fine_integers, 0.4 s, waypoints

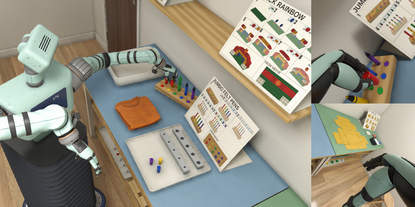R 478 -144 1187, 0 0 -100, 100 0 0, 81, tips 13 -10 103, 18 89 104, 3 90 105. L 295 680 957, 11 6 -99, -73 -67 -12, 12, tips 13 -29 105, 18 -56 108, 3 -51 107. Base. Camera 1005 -553 2064, -41 62 -67, 81 58 5
47778,-14382,118728,-22214,-22198,-23,8060,1262,-1034,10330,1783,8899,10428,339,8962,10528,29538,68043,95652,-27847,12212,-1165,1172,1319,-2940,10453,1760,-5636,10784,298,-5109,10690,0,0,0

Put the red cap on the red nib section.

47767,-14365,118738,-22220,-22202,-20,8060,1258,-1031,10331,1785,8896,10429,337,8961,10529,20359,77251,97887,-29101,7614,-1288,0,1269,-3608,10265,1775,-5289,10663,329,-4758,10567,3,-2,0
